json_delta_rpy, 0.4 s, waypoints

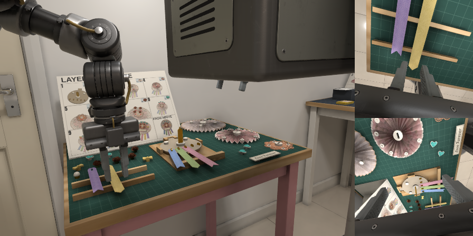R 466 -198 203, -1 31 -95, -100 -3 0, 110. L 313 238 52, 0 0 -100, 2 -100 0, 27. Base. Camera -167 301 279, 89 -41 -22, -43 -90 -5

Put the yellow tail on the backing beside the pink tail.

{"right": {"position": {"x": 0.1, "y": -0.1, "z": -0.1}}, "left": {"position": {"x": -0.5, "y": -0.7, "z": -30.4}}, "base": {"forward": 0.1, "left": 0.0, "turn_left": 0.0}}
